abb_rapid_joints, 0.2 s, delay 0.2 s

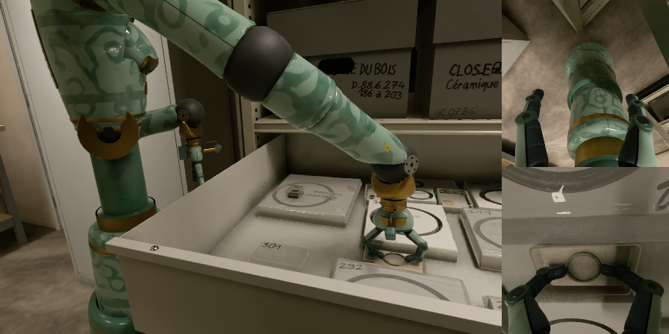R joints 46 37 -74 40 74 -53 -132, 404 -339 9, 4 -3 -100, -71 71 -5, 31, tips 0 -23 84, 0 19 84. L joints -15 12 -37 120 -1 -100 129, 170 49 70, 0 0 -100, 0 -100 0, 83, tips 0 50 96, 0 -49 97. Torso joints 534. Camera 41 -682 323, 33 90 -29, 93 -36 -7
T_ROB_R: MoveAbsJ [46.0,37.3,-73.8,39.7,73.7,-52.7,-132.0], vmax, fine, tool0;
T_ROB_R: g_MoveTo 31.0;
T_ROB_R: Set_thumb [0.0,-23.1,84.5];
T_ROB_R: Set_index [0.0,18.8,84.3];
T_ROB_L: MoveAbsJ [-14.5,11.8,-37.5,119.7,-0.7,-100.1,128.9], vmax, fine, tool0;
T_ROB_L: g_MoveTo 83.2;
T_ROB_L: Set_thumb [0.0,49.7,96.4];
T_ROB_L: Set_index [0.0,-49.3,96.7];
Set_torso [533.9];

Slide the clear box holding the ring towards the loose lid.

T_ROB_R: MoveAbsJ [46.0,37.0,-73.7,39.1,73.8,-52.6,-132.3], vmax, fine, tool0;
T_ROB_R: g_MoveTo 38.6;
T_ROB_R: Set_thumb [0.0,-26.2,84.4];
T_ROB_R: Set_index [0.0,22.7,84.2];
